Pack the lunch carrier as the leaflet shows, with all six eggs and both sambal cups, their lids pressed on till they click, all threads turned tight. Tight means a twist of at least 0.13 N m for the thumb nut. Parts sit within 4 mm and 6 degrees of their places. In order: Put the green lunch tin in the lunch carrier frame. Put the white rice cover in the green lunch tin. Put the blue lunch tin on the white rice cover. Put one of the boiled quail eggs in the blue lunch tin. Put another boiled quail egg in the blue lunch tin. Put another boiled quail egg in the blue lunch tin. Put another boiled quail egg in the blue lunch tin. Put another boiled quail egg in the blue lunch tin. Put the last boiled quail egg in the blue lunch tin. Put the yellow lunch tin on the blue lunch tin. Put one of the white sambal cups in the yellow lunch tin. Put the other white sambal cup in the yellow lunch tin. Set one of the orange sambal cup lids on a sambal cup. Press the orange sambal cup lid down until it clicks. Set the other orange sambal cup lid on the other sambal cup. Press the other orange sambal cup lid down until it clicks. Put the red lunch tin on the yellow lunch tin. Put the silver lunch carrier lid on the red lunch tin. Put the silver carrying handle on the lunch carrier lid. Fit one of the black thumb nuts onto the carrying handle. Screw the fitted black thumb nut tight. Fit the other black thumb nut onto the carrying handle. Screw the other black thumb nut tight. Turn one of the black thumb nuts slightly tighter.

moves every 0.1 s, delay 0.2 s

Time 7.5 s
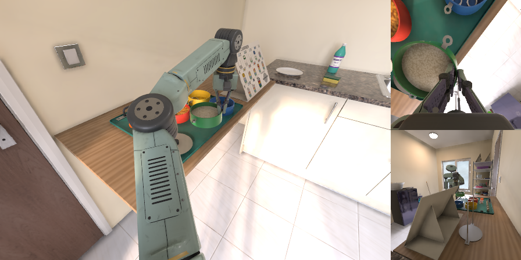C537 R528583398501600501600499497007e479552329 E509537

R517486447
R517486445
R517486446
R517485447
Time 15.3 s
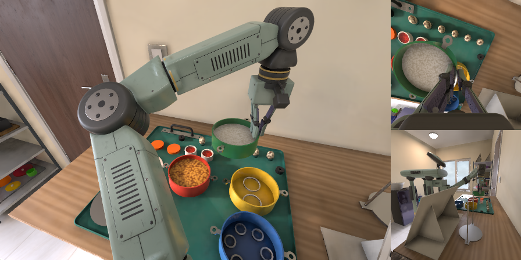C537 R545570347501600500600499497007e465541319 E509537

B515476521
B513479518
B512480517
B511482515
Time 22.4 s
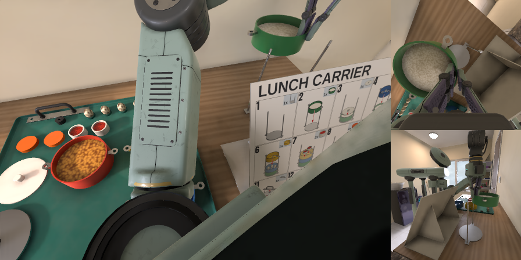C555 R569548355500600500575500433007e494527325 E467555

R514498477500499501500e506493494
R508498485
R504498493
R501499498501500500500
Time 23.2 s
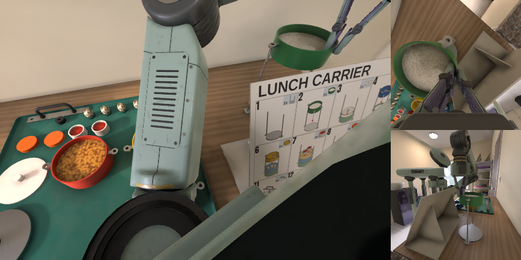C555 R577548342500600500576500435007e497524323 E467555

R500501500
R500503500
R500505500
R500505500
R500505500
R500505500
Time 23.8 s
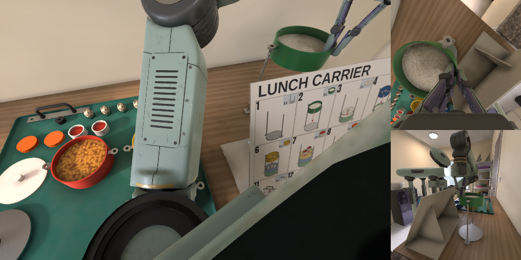C555 R577549342500600500576500435007e496525323 E467555

R499505500
R499505499
R500504499
R500503500
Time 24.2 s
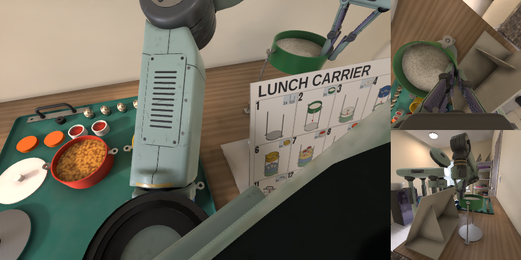C555 R577552342500600500576500435007e496526324 E467555

R500502500
hold
hold
R500507500
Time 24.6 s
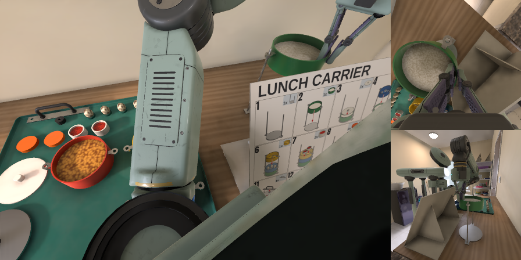C555 R577554342500600500576500435007e495527325 E467555

R500517500501501501500
R500528500501501502500
R500535500502500502500
R500538499
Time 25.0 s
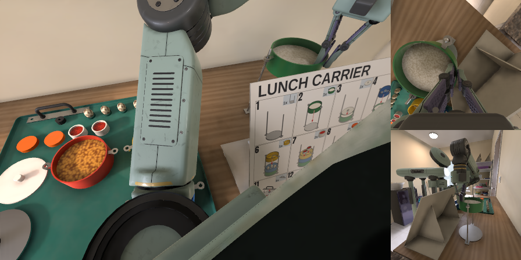C555 R577558342500600501575501434007e494528326 E467555

R500538499502500501500
R500539500
R500538500
R500537500500500501500
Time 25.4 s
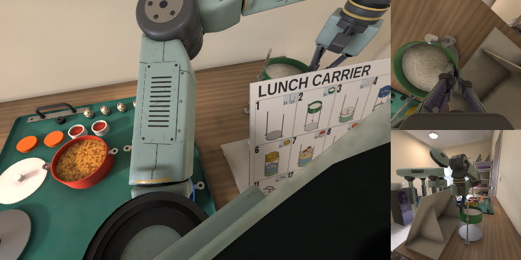C555 R577574342498600503575503434007e491535329 E467555

R499533500
R499525500
R500516499
R500509500
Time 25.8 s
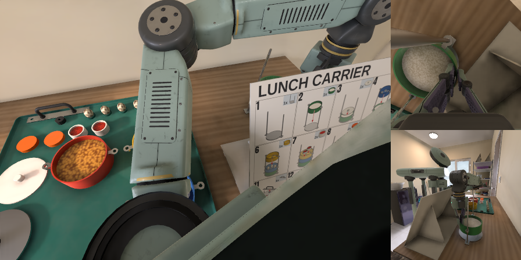C555 R577588342498600503575503434007e489542332 E467555

R500506500
R500504500
hold
hold
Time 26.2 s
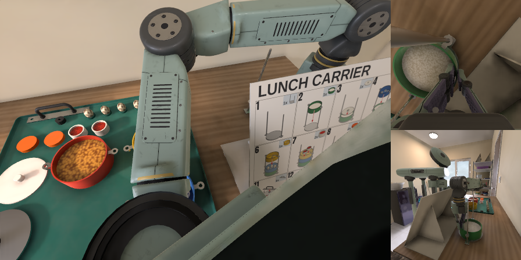C555 R577596342498600503575503434007e489544333 E467555

hold
R500499500500500500513
hold
hold
hold
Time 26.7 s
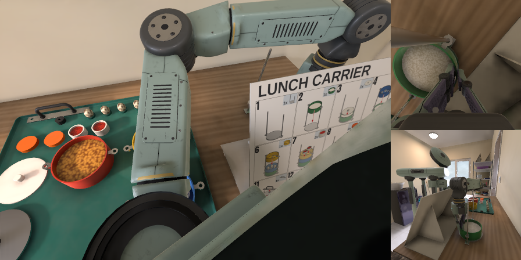C555 R577596342498600503575503434007e489545333 E467555

hold
hold
R499496500
R499487500
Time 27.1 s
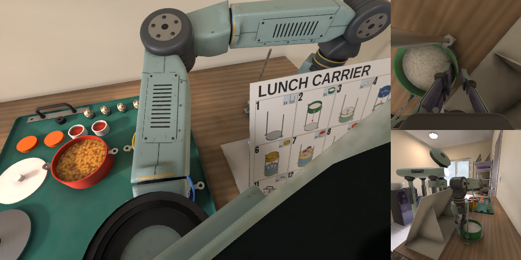C555 R577596342498600503575503434020e489544333 E467555

R495476503500499500500
R487469507500497500500
R476467514500494500500e481483491
R466467519500492500500
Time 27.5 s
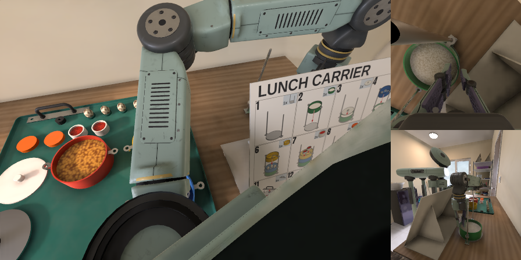C555 R576591342498600503576503435020e488542332 E467555

R458468522500491500516
R456472523500491500500
R453478521500490500500
R449485518500490500500
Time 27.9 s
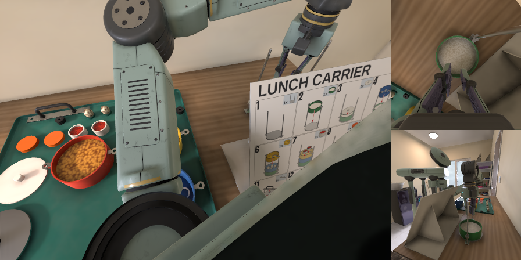C555 R560575351498600502583503444021e478536329 E467555

R445493515500489500500
R444503509500489500500
R446509501500490500500
R445511493500489500500
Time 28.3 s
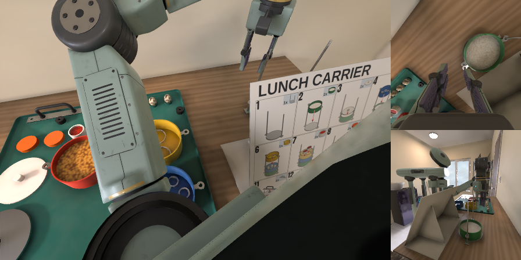C555 R539570358499600502591502458036e462534324 E467555

R446510486500489500500
R447509482499489500500e455505468
R447509479499489500500e456505464
R447508477499489500500
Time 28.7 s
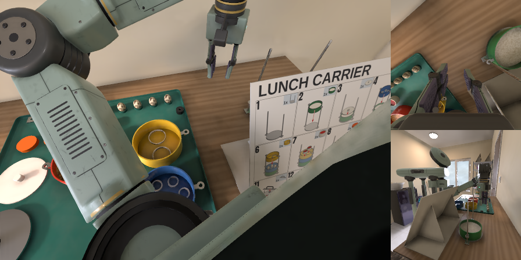C555 R516574354499600503596502472036e442538314 E467555

R448507476499489500500
R450507475499489500500
R450506474499489501500
R450506474499490501500e472509451
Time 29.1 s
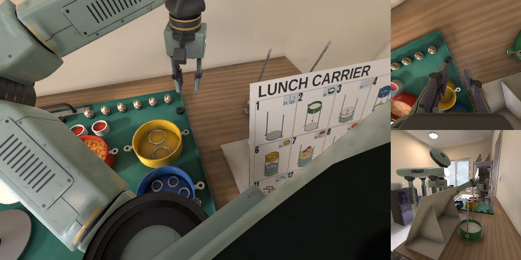C555 R493578345500600502599501489036e423542297 E467555

R449506473499489500500e476498439
R450506473499489500500e481499439
R449505473499489500500e484504441
R450506473500489500500e490502439
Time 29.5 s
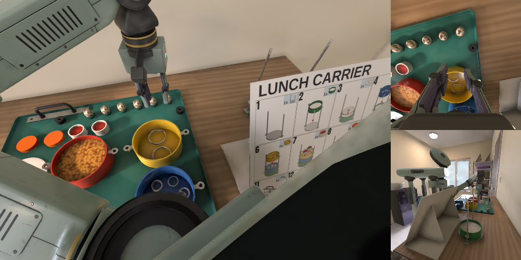C555 R472580333499600502600501505036e411545276 E467555

R450506473500489500500e495501440
R449506472499489500500e498506444
R450505474499490500500e504500446
R450506474499489501500e507500449
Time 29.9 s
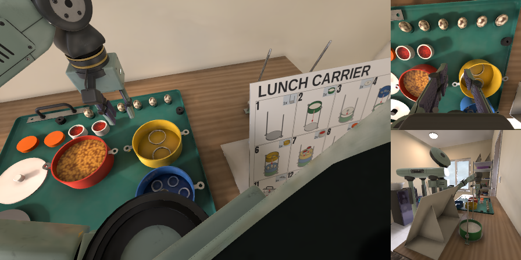C555 R453583323500600502598500519036e406546249 E467555

R450505473499489501500e507505455
R451506473500489500500e510504458
R449506473500489500500e515496458
R450505473499489501500e513498467
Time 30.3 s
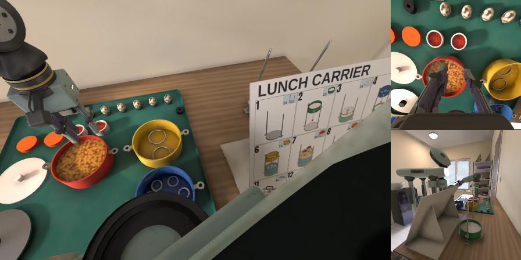C555 R429585310500600501593500536036e408548228 E467555

R450505474499489501500e509506474
R451506474500489500500e507510478
R452506474500490500500
R455505476499490501500
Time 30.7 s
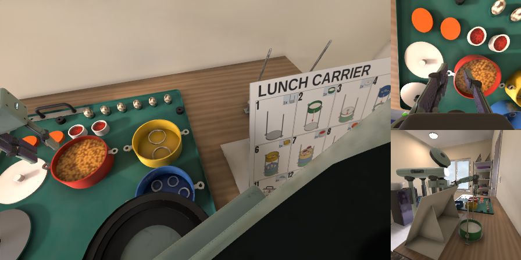C555 R407588299500600500586500551036e413549212 E467555

R464504482499492501500
R476503488500495501500
R487501493500497501500
R495500497
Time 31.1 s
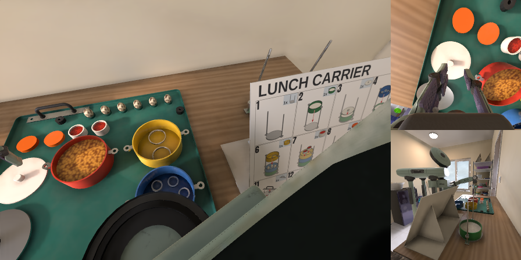C555 R391589290501600500579499561036e415553206 E467555

R499500500
hold
R500500501
hold
hold
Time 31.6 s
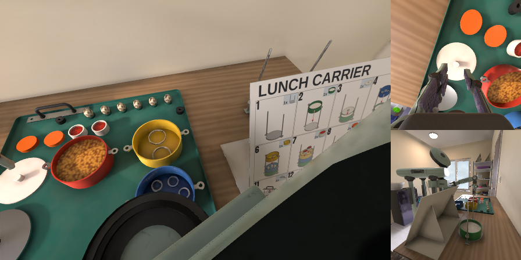C555 R388590288500600500578500563036e415553205 E467555

hold
R500509501
R500518501
R500526501
R501528501
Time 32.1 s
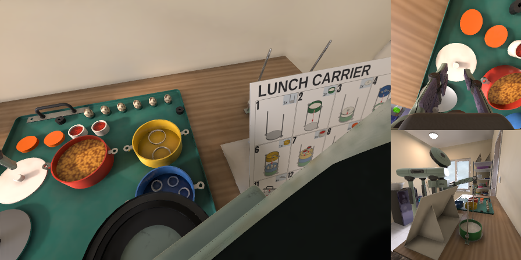C555 R388591288500600500578500563036e415554206 E467555

R501522501
R500514501
R499506500
hold
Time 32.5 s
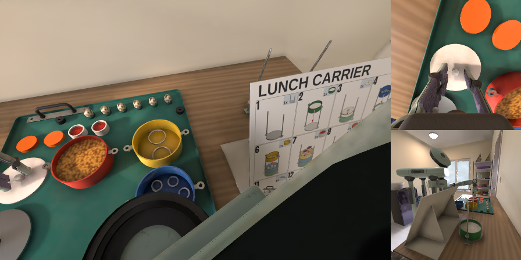C555 R388602289500600500578500563036e414559204 E467555

hold
R501500500500501500474
hold
R500500500
hold
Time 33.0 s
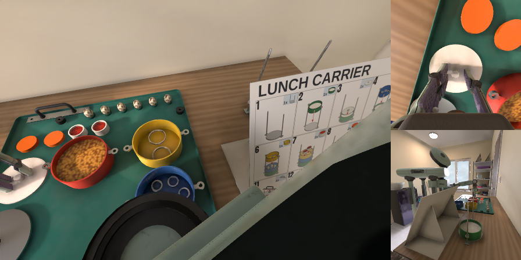C555 R388603289500600500578500563034e414560204 E467555

hold
hold
hold
hold
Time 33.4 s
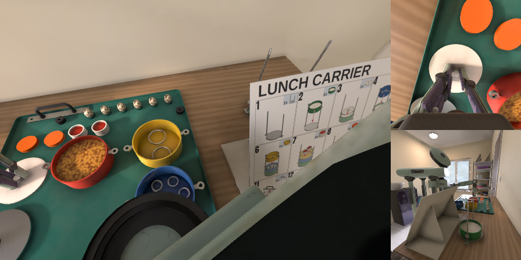C555 R388603289500600500578500562016e414560204 E467555

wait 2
R500489500
R500478500
R500468500
R501463501
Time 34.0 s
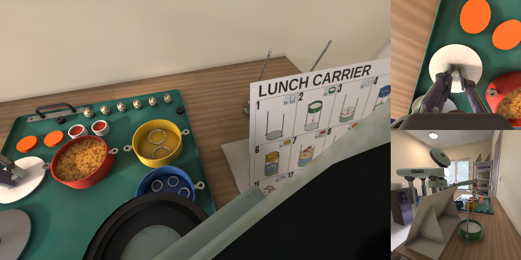C555 R388600289500600500578500562016e414559204 E467555

R508468504
R517477510
R531487519e499485511
R542492526e498484515
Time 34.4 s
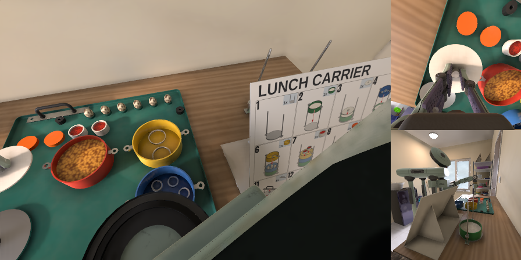C555 R389588290500600500578500562016e415552207 E467555

R549495529500501499500e496486518
R549497529e495488521
R549498530e495486525
R549499530
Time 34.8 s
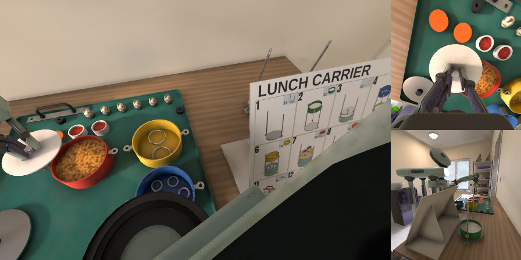C555 R405584299499600500579501562016e414546212 E467555

R549498530501501500500
R549498529
R550498529500501499500e494491541
R549499530500501499500e493497546
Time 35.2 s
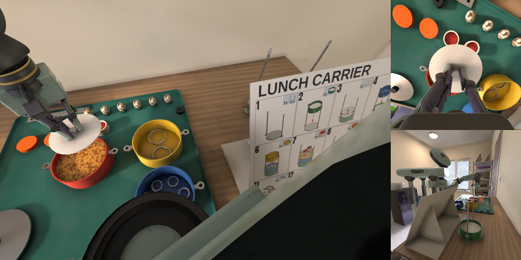C555 R426583312499600500579501561016e412540224 E467555

R549499531e496496549
R549498530e497501553
R549497529e500502555
R548498529500501499500e503506558
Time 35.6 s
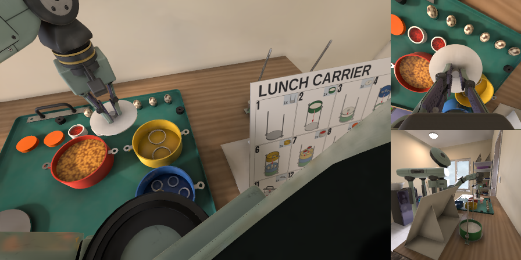C555 R450582326499600500580501560016e410536243 E467555

R549499529e510500557
R549499530501501500500e516495553
R548498529501501500500e518501554
R548497529e521503553
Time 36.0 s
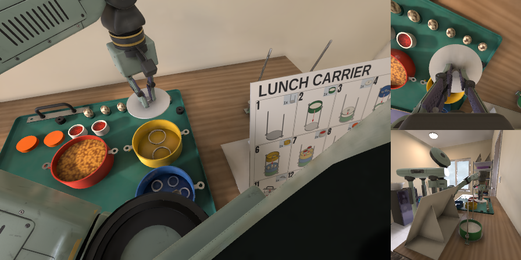C555 R468581337500600499580501560016e412537268 E467555

R548498530501501499500e527499551
R548498529501501500500e529505551
R549498529e533505549
R549499530
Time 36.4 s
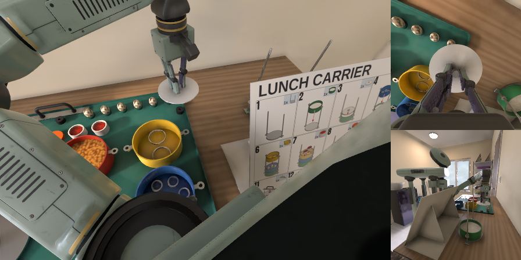C555 R491580351500600499581500558016e422536291 E467555

R549498530501501500500
R548498529
R549498528501501499500
R551500525
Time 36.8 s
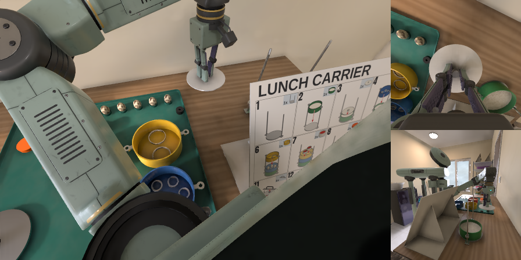C555 R512579363499600499582501557016e438537310 E467555

R554503517501501500500
R555506507501501500500
R553509496
R550512487501501499500
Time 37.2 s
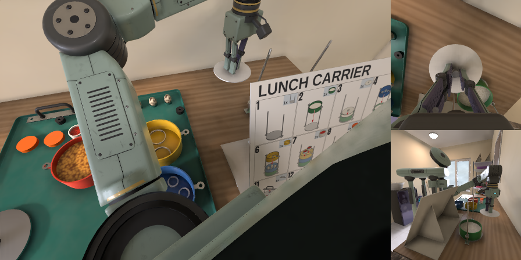C555 R534580371499600499582501557016e458536323 E467555

R548513483
R542512484
R531509488
R519505492
